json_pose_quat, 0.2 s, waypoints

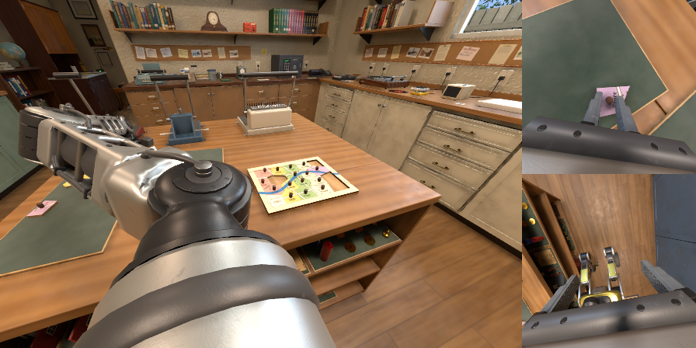R 306 -153 331, 0 0 -100, 0 -100 0, 110. L -126 636 33, 32 -37 -88, -76 -65 0, 24. Base. Head 72 35. Camera 67 84 405, 25 78 -57, 95 -31 0
{"right": {"position": [0.306, -0.153, 0.331], "rotation": [0.000, 1.000, 0.000, 0.000], "gripper": 0.110}, "left": {"position": [-0.126, 0.636, 0.033], "rotation": [0.103, 0.879, -0.406, 0.227], "gripper": 0.024}, "base": [0.000, 0.000, 0.000], "head": [1.259, 0.608]}

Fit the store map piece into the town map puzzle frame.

{"left": {"position": [-0.126, 0.636, 0.034], "gripper": 0.000}, "head": [1.251, 0.611]}
